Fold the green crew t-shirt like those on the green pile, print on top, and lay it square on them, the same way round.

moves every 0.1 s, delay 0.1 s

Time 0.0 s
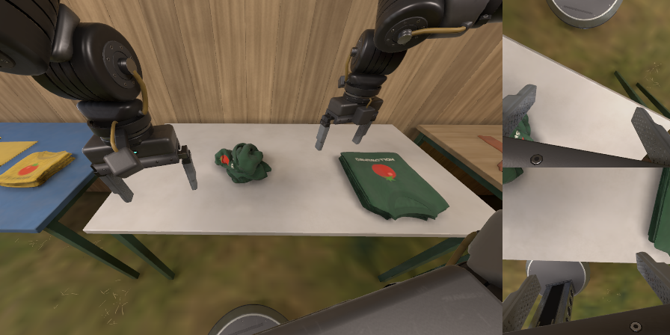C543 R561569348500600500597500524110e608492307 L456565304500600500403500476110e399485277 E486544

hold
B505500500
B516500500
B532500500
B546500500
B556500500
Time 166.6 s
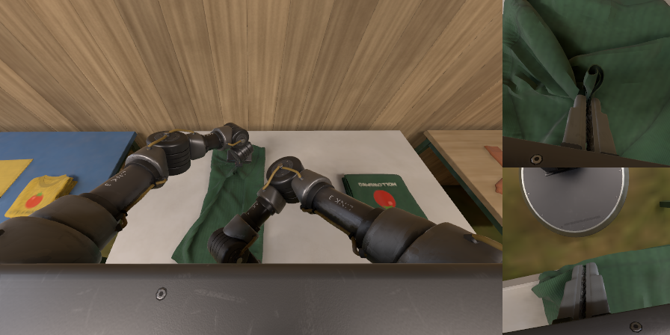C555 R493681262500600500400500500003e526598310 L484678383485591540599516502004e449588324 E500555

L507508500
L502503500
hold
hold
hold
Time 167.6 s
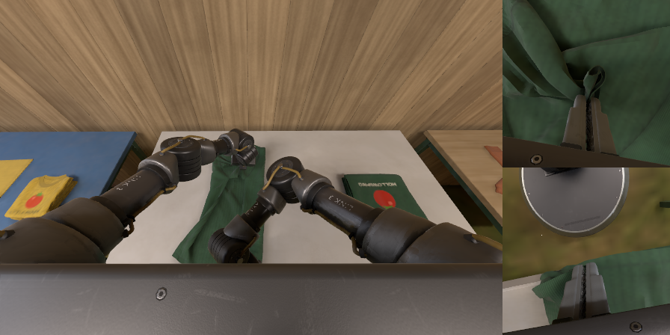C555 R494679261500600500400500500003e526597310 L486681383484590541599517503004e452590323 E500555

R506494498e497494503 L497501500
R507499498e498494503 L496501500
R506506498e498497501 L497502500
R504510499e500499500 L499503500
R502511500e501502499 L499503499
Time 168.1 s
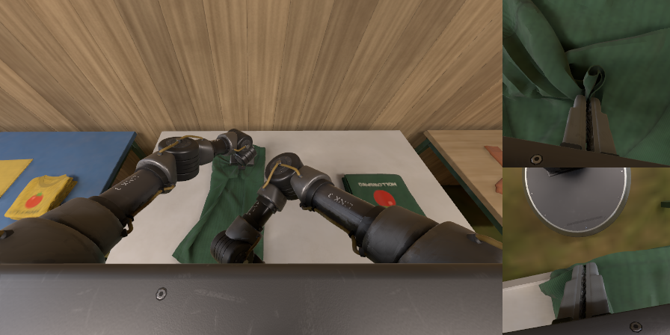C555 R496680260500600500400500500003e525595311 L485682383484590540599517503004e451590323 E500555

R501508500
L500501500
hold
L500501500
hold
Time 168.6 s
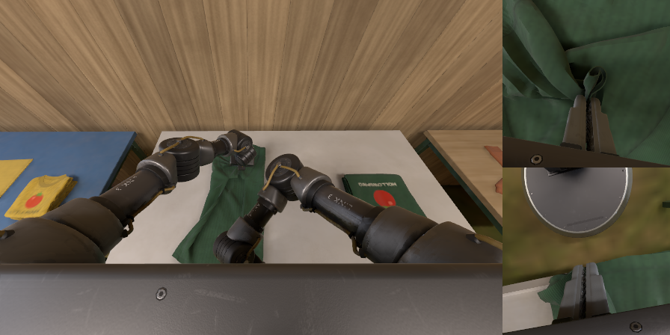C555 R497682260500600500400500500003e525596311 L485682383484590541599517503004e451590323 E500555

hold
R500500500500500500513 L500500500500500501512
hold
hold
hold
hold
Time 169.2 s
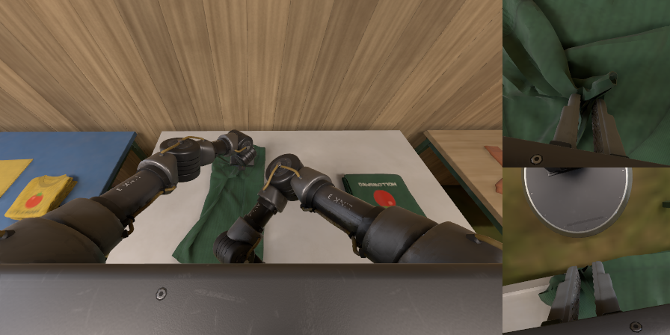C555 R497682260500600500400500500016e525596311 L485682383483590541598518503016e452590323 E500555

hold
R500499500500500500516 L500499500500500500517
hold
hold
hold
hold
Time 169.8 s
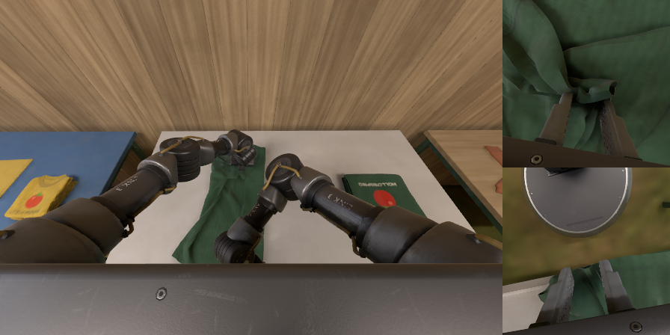C555 R497682260500600500400500500032e525596311 L485682383483590541598518503033e452590323 E500555

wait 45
R500499500 L500499500
R500498500 L500498500
R500497500 L500497500
hold
hold
hold
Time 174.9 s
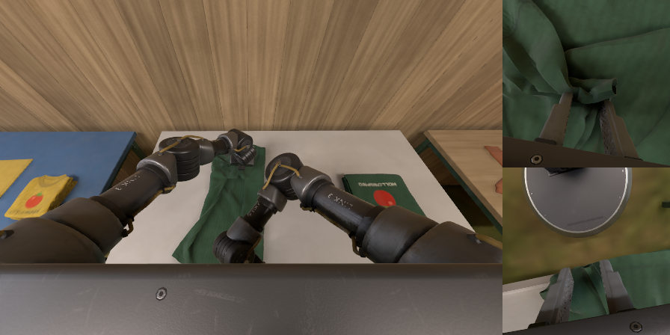C555 R497681260500600500400500500032e525595311 L485681383483590541598518503033e451590323 E500555

R501491500500500502500 L500489498
R502481501500500504505 L501478495500500499504
R505471504500500507500 L500465490499500498500
R508469506500500508507e509476518 L497462481497500497506
R513476509500500509500e517479519 L487468471495501495500
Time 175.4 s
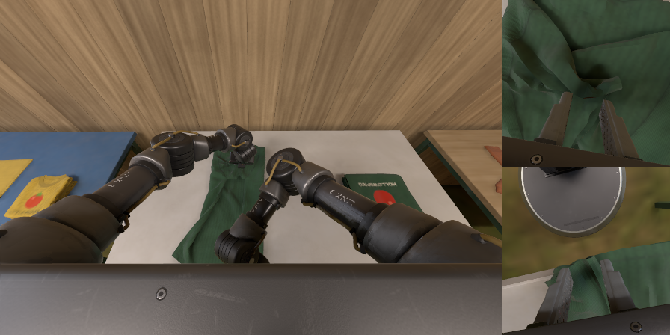C555 R498673261493600500400493500039e527589316 L485672380485590540599516502039e443584327 E500555

R516487510500500508500 L476480463493501492500e444492504
R518495510500500506500 L466490460493501492500e439487502
R518497510500500505500 L463492460494501492500e441477501
R518499510500500505500 L461496458494501494500e444476498
R519499510500500505503 L461497458493501494503e445482492
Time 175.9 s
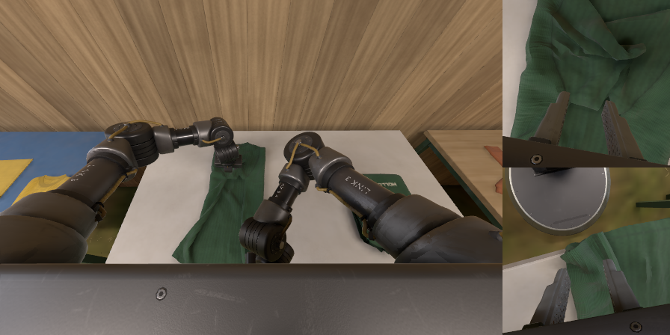C555 R506668266481598500402481500039e544587322 L471663362497595532600504499039e415577328 E500555

R519499510500500505500 L461498458493501494500e444492485
R519498510500500504504 L461498459494500494504e444496480
R518499512500500504500 L462499458494500494500e445500475
R519498513500500504500 L464499457494501494500e446501471
R521498514500500505500 L466499455494501493500e448500467
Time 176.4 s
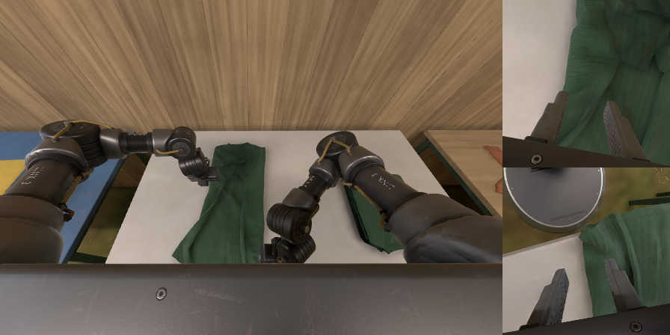C555 R516667272474597500403474500043e571589323 L452662342507597522600493499043e387575318 E500555

R523497515500500505500 L470499454494501493500
R526496520502501504500 L471500451494501494500
R526495524505501502500 L474501451494501496500
R527495528506501501500 L474503450494501496500
R527495531506501501500 L476504450494501496500
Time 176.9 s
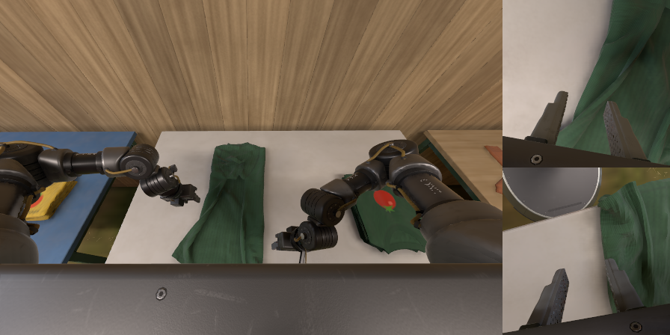C555 R528665282468595505405468500043e603588315 L437661318516598513599484498043e365574300 E500555

R529495535505501502500 L477505449494500496500
R530495537505501502500 L479506448495500496500
R532495539505501501500 L481507448495501496500
R530494539506501501500 L482507449495501497500e477494460
R525495534505500501500 L485506458495501497500
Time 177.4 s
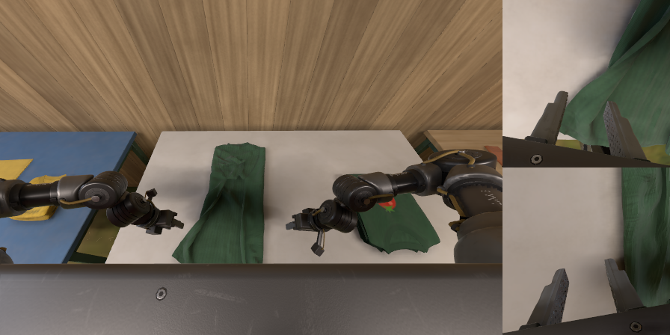C555 R543663300467593513406467499043e628580300 L425664293523597504597477499043e351574279 E500555

R518496525503500501500 L490505469
R510498514 L495503484498500499500
hold
hold
hold
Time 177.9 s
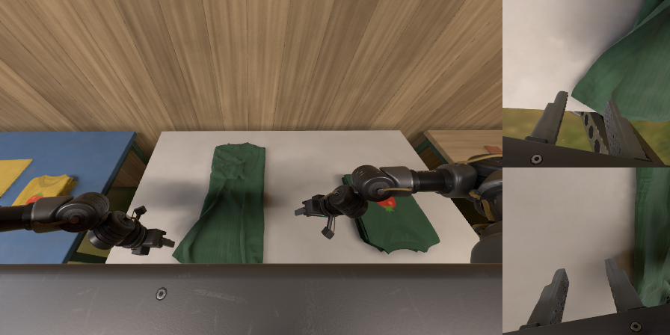C555 R550661308466592517406466498043e634577296 L422666282525597500597475499043e348573272 E500555

hold
hold
L502501497500503501500
L504503496501507504500
L506506494501511507500
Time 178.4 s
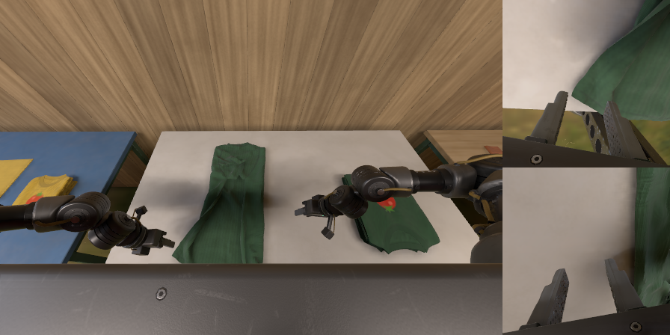C555 R550661308466592517406466498043e634577296 L422666281523597499597477495043e349574274 E500555

L507509494502514509500
L506513494502516510500
L504516495502516510500
L502518495502516510500
L501520497502515510500
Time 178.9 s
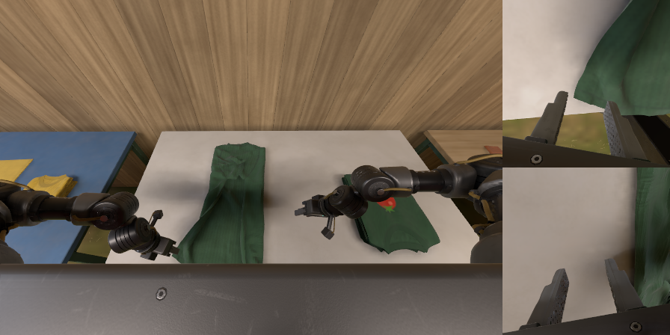C555 R549661308466592517406466498043e633577296 L425673278507600499595493469043e361584289 E500555

L500524499501511507500
L500527500501507504500
L499524500
L499519499
L499510500
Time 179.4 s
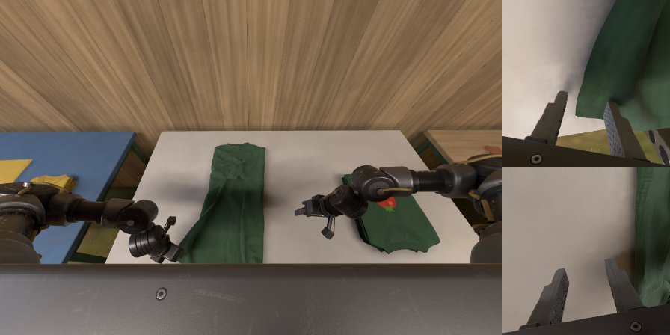C555 R549661308466592517406466498043e634577296 L425685278500600500591500458043e367593290 E500555

hold
hold
hold
hold
L500500500500500500491
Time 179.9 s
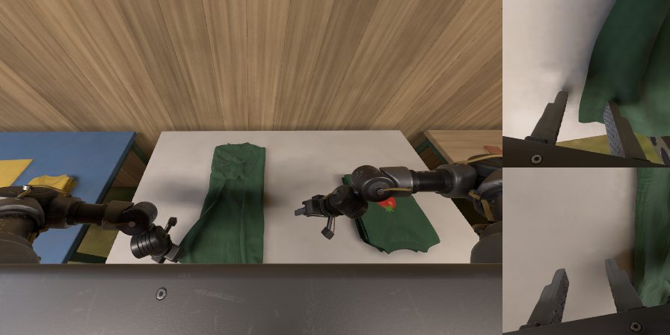C555 R549661308466592517406466498043e633577296 L425686278500600500591500458043e366593289 E500555

hold
hold
hold
hold
hold
L500501500500500500488
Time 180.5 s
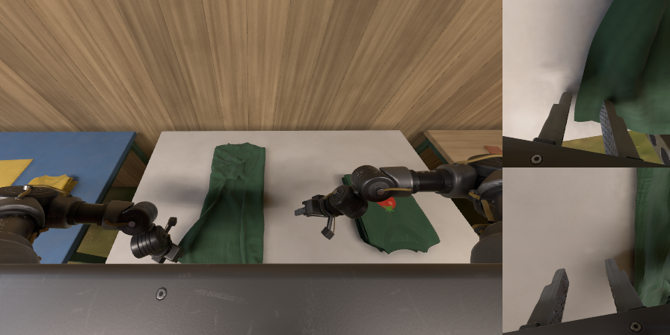C555 R549661308466592517406466498043e633577296 L425686278500600500591500458034e366593289 E500555

hold
hold
hold
L500500500500500500490
hold
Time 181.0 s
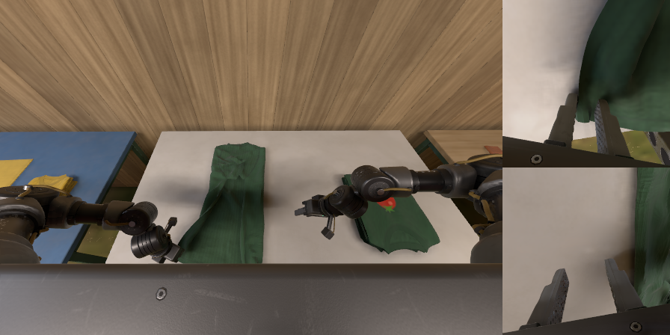C555 R549661308466592517406466498043e633577296 L425686278500600500591500458012e366593289 E500555

L500501500500500500497
hold
L499500500500500500495
hold
hold
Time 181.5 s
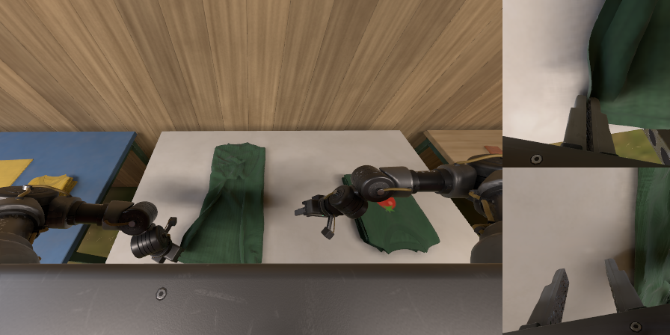C555 R549661308466592517406466498043e633577296 L425686278500600500591500458003e366593289 E500555

hold
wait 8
L501496499500499500500
L501491498500498499500
L502485497500496498500e496491503
L503481496500494497500e494489502
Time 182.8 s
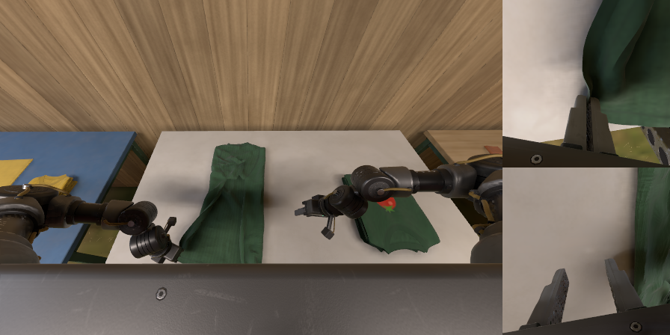C555 R549661308466592517406466498043e633577296 L425683278501600500592499460003e366591289 E500555

L505480494500493496500e495489502
L507481492499492496500e498492503
L511485491499491498500e511499513
L515488490499491501500
L518492490499491502500e541508540
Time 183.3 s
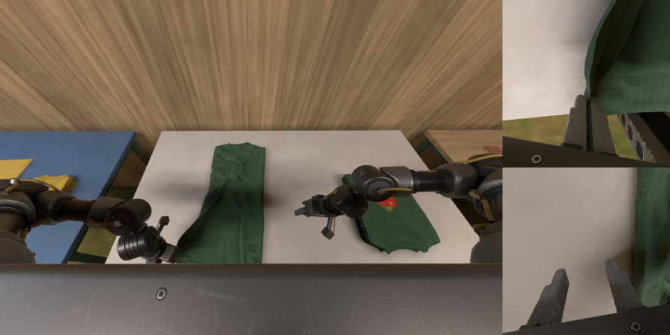C555 R550661308466592517406466498043e634577296 L429674274506600500596494473003e369589295 E500555

L520494490499492502500e552505548
L520497491500493503500e569503554
L519499491500494505500e589501556
L518501492500495508500e608500552
L518503493500497510500e617498540
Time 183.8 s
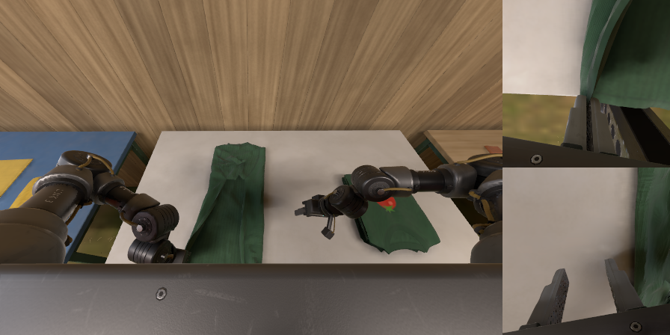C555 R550661308466592517406466498043e634577296 L438672269501600500599499485003e406591319 E500555

L518505494500498511500e612496524
R500500500501500500500 L517507494500498511500e598494510
L516509494500498511500e576497499
L516511495500498510500e554502493
L514513496500499509500
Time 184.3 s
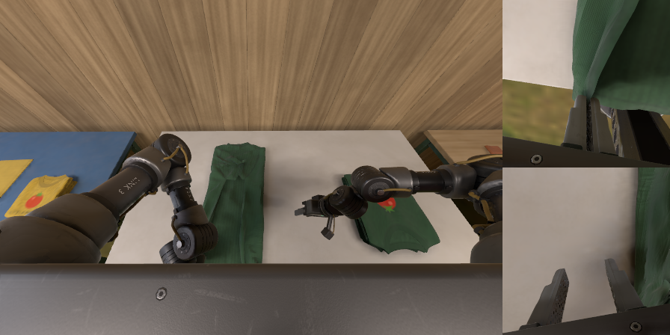C555 R549661308466592518406466497043e633577296 L446676266483599500598517488003e449590323 E500555

L512515497500500508500
L509514498500500506500
L506511499500500504500
L503506499
hold
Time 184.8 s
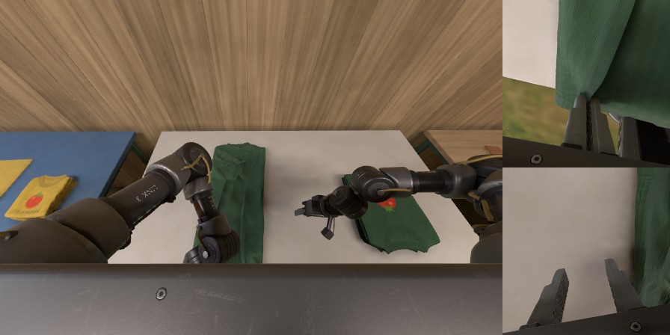C555 R549661308466592518406466497043e633577296 L451682265472596500595528489003e457594319 E500555

L500500500
hold
hold
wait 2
L500500500500500500513
hold
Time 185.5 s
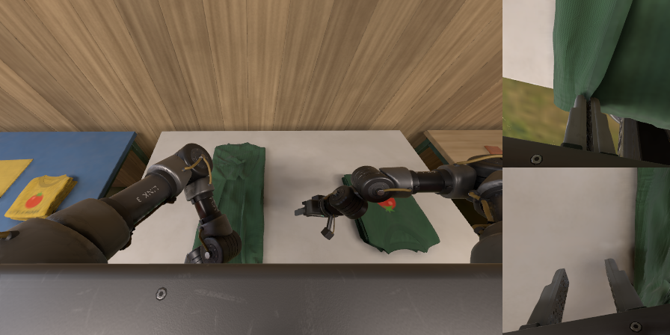C555 R549661308466592518406466497043e634577296 L452682265472596500595527488006e457594320 E500555

hold
hold
L500500500500500500516
L500499500
hold
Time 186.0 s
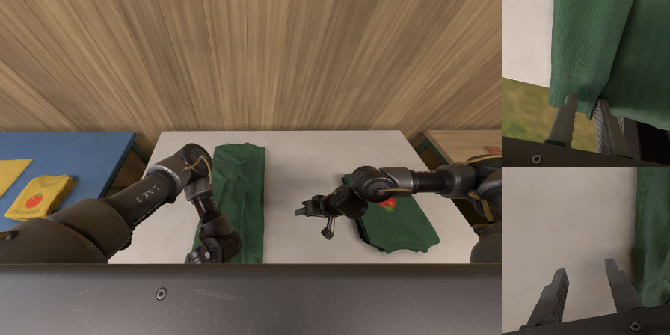C555 R549661308466592518406466497043e633577296 L452682265472596500595527488032e457594320 E500555

L501498500
L501498500
hold
hold
hold
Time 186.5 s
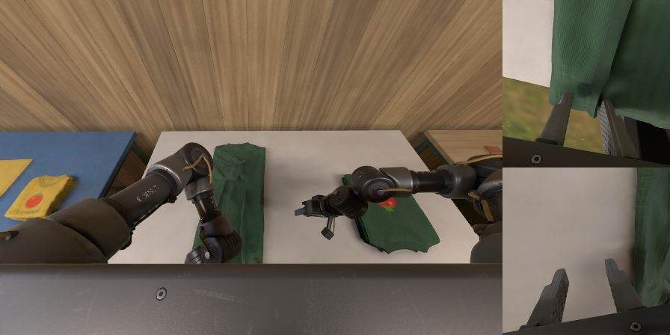C555 R549661308466592518406466497043e633577296 L452681265472596500595527488032e457593320 E500555

R499499504498506499503e494496509 L499491500500500497503
R498498508496512499500e488493516 L499481500500499494505
R496496515494519498500 L497473503501496490500
R494495518493524498500 L495472506502492488500
R493494521495525498500 L493475512504484489500
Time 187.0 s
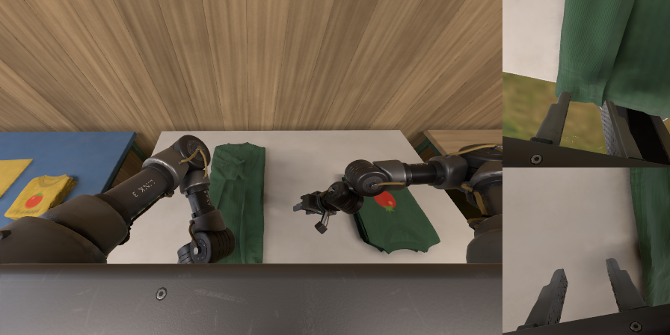C555 R548660313472594518408468522046e627574304 L451672267484599500599516494037e453587324 E500555

R492495521497523499500 L491480518505476491503
R493495520498522499500 L491484526506471493500e461468517
R493495519498522499500 L491486533506470493500e450461516
R492495520498522499500 L491487540506470493500e428465510
R492496520499521499500 L490489545506470493504e412474500
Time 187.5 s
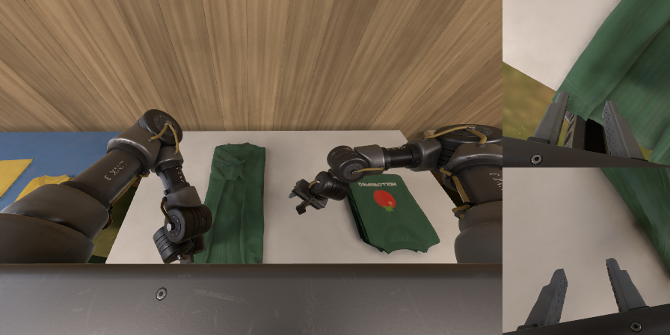C555 R545658324481595523423471557046e615570314 L447664280496600506591501540040e430571331 E500555

R491495520499521499500 L490490548506470493500e411481490
R491494520499521499500 L490490551506470493500e421481483
R492494521498522499500 L492489552506470493500e437479482
R493494522498522500500 L493488552506471493500e454477483
R492493524499522502500 L495487551506471492500
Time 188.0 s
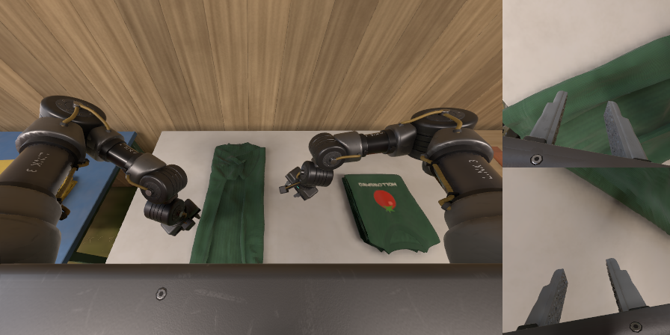C555 R541655334492596525449474582046e604566322 L443658306503599516558486580044e395561325 E500555

R491491526500523505500 L497486549505471491503
R490488528501525509500 L498483549505471489500
R490486529502527512500 L498481549505472487500
R490484530502527513500 L498480550505473487500
R489482533503528514500 L499480552505472487500e483488489
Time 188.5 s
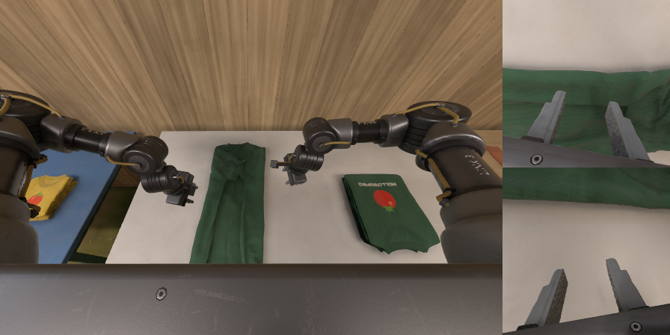C555 R536649348489595531493468595046e601564324 L442650331511596527509472596047e380553317 E500555

R489483535503527514500 L499481554505472487500e488490493
R490484537503527514500 L499482556505472486500e492494493
R489487539503527514500 L499486557504473486500e494499497
R489490540503528514500 L499490558504473486500e501504500
R488495542502527515500 L501494559503473486500e505508505
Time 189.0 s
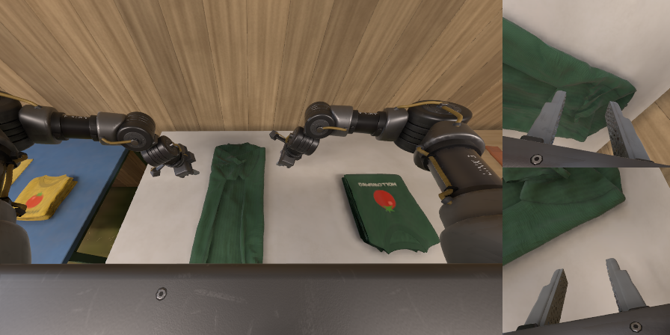C555 R531642367484589542545469584046e600565324 L441642359516590540457470585047e377551315 E500555

R489499544501526516500e489509502 L503499559502473485500e511511508
R489504547500526517500e486512502 L505504562501473484500e517515512
R489507549500526517500e481514503 L506507564500474483500e522518513
R488510551500525516500 L508511563500475484500
R488511550500524516500 L509512561500476484500
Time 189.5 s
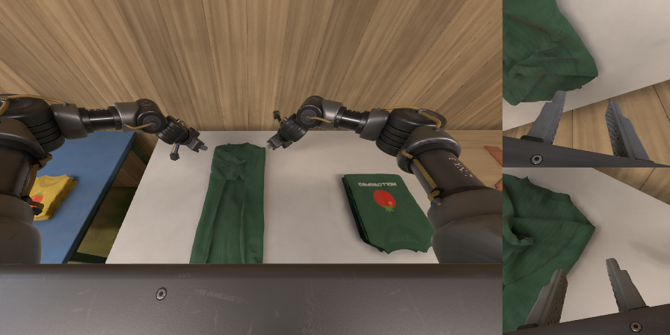C555 R525644391481585550584487553046e591571326 L444644390520585549418487555047e386559321 E500555

R490511542500520513500 L509512551500480487500
R493509531500515510500 L506510538500485491500
R496505517 L504505520500492495500
R499501505501503502500
L501500499
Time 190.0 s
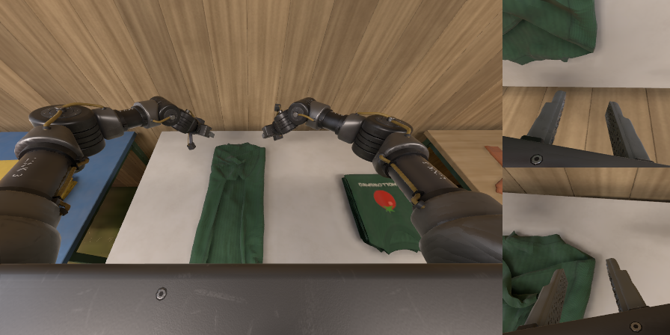C555 R522648405481582554594500533046e582576327 L446648407520582553406501535047e397566324 E500555

hold
R500500500
hold
R500501500
R500504499e500502501 L500504499e500502501
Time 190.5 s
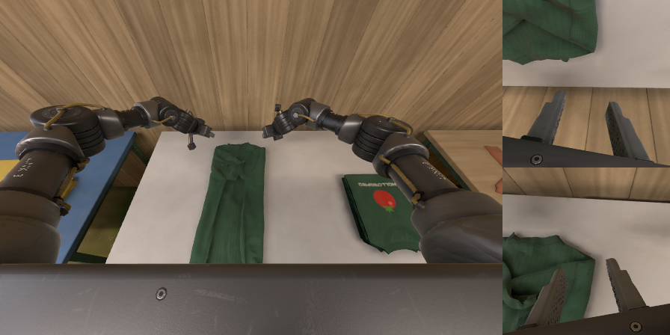C555 R523648405481582554594500533046e582577327 L447648407520582553407500535047e397566325 E500555

R500512499e500510501 L500511499e500509501
R500520500e500519501 L500520499e500519501
R500526501e499525500 L500527501e501525500
R500529501e499526499 L500529501e501527500
R500527500e499526499 L500527500e501526500
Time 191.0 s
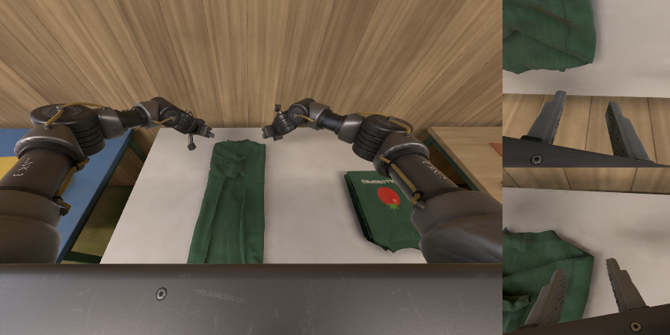C555 R523649405481582554594500533046e582576327 L447649407520582553407500536047e397566325 E500555

R500523499e500524500 L500523499e500524500
R500521499e500523500 L500522500e500523500
R500522500e500523500 L500522500e500523500
R500518500e501520501 L500518500e499519500
R500511500e501513501 L500510500e498512500
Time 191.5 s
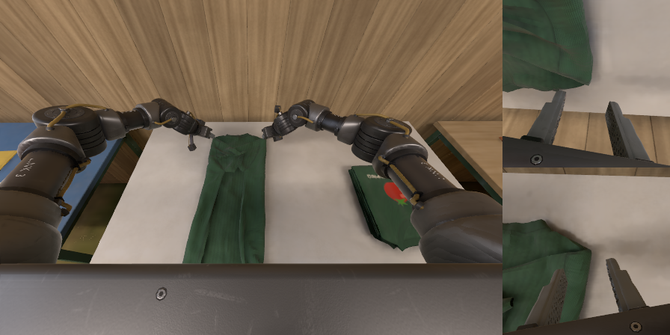C555 R522649405481582554594500533046e582577327 L447649407520582553407500536047e397566325 E500555

L500502500
hold
R500499499
hold
hold
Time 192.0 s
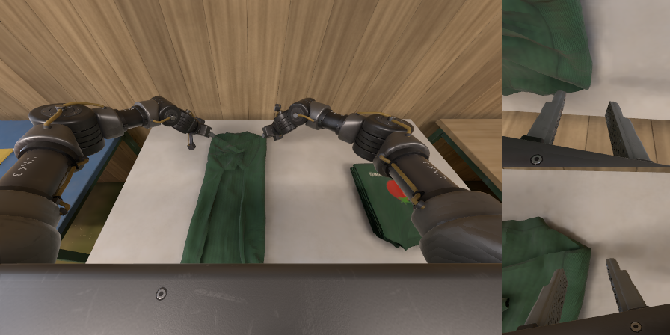C555 R522647405481582554594500533046e582576327 L447648407520582553407500536047e397566325 E500555

R498503503 L502503503500499500500
R497506506 L504505506
R495510510500501500500 L507510510501498500500
R493514513499502500500 L508514512501498500500
R493517513499502500500 L508517513500498500500
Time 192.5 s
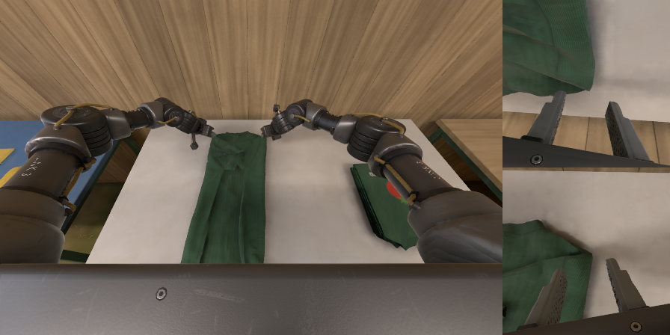C555 R521651408481582554595500532046e576577328 L449652410519582554406500533047e402569327 E500555

R494518512500502499500 L506517512500498500500
R496520509 L505519510
R496519508 L505518508
R498516505 L503516506
R498512504 L501512504
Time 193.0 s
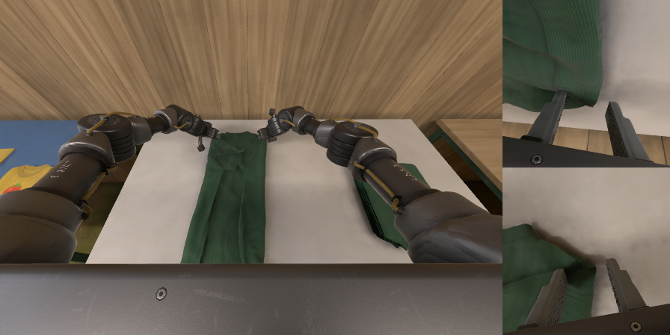C555 R518660413483582554595500530046e563582327 L452660415518582554405500532047e413575328 E500555

L500507501
R500502500
hold
hold
hold
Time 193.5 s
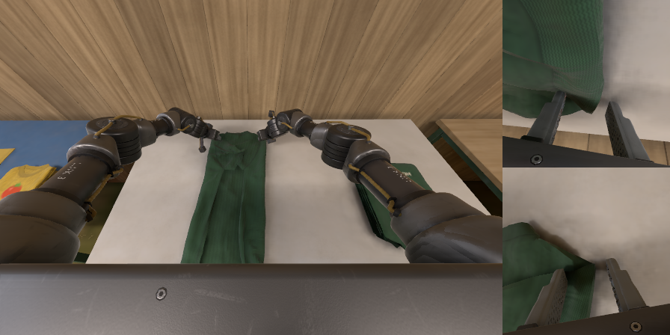C555 R518662414483582555595500531046e562583327 L452662416518582555405500532047e414577328 E500555

R501502500500500500489 L500502500500500500488
hold
hold
hold
R501503500499500500497
hold
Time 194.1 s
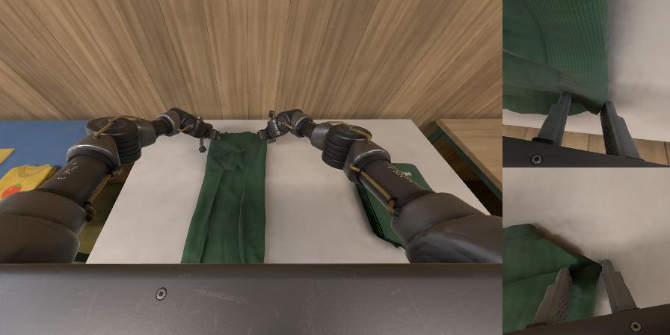C555 R518662414482582555595500531033e562583327 L452662416519581555405500532035e414577328 E500555

R501502500500500499490 L499502501500500501488
hold
hold
R501503501
R501503501499501500490 L498502500499500500490
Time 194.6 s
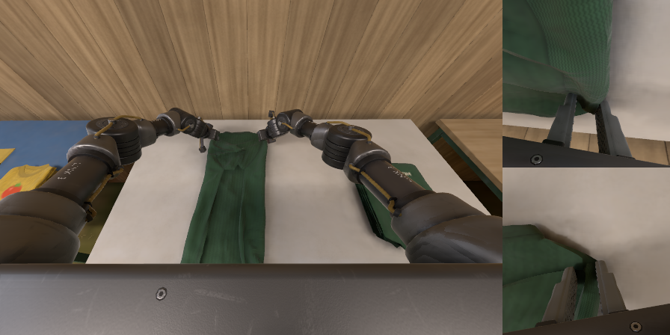C555 R518662414482582555595500531023e562583327 L452662416518581555405500532023e414577328 E500555

L498502500499500500490
R502503500499500499497 L499502501500499501497
R501503500500500499500 L499502501500499501500
hold
hold
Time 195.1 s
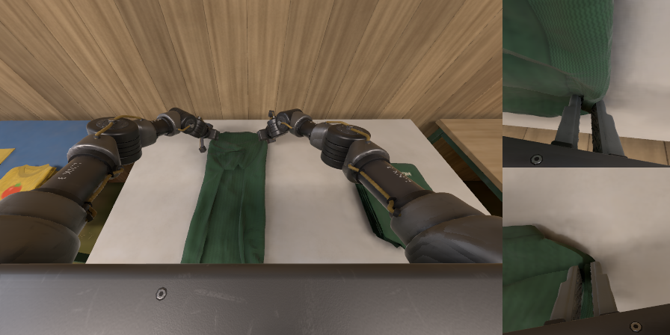C555 R518662414482582555595500530013e562583327 L452662416518582555405500531014e414577328 E500555

hold
hold
hold
hold
R501503500499500500494 L499502500500500500494
R501503500499500500494 L499503500500500500494
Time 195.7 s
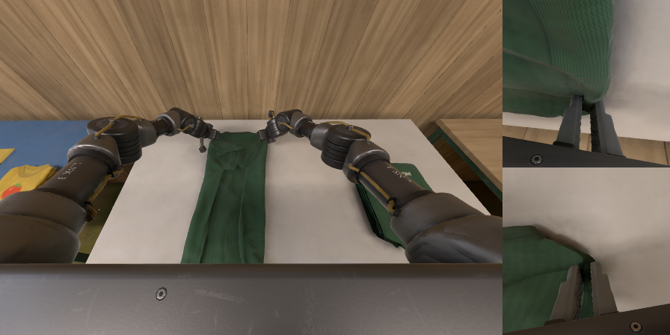C555 R518662414482582555595500530013e562583327 L452662416518582555405500531007e414577328 E500555

R501503500499500499495
hold
R501503500500500500500
L499503500499500501490
hold
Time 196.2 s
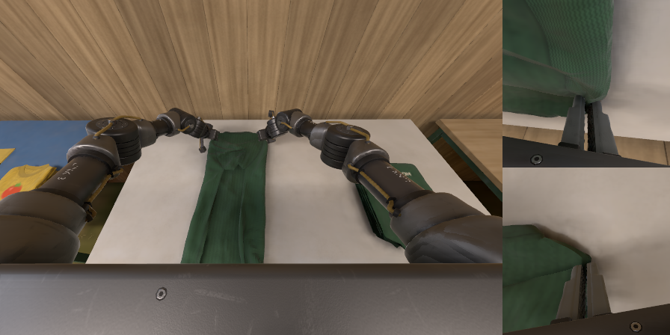C555 R518662414482582555595500531005e562583327 L452662416518581555405500531005e414577328 E500555

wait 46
L499502500
hold
hold
hold
hold
R501500501501497500500 L499499501501503499500
R501496501502493501500 L499496501503507498500
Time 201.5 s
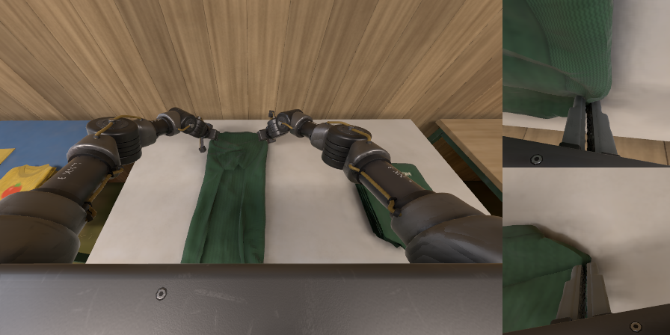C555 R518662414481581555595500532004e563583327 L452662416519581555406500533005e414577328 E500555

R502491500504488503500 L499491500505512497500
R501487499506484505500 L500487499507516495500
R501485497508483506500 L500484497507518495500e475493493
R501484496508482506500 L500485496508518495500e478494494
R500485496508482505500 L500485496508518495500
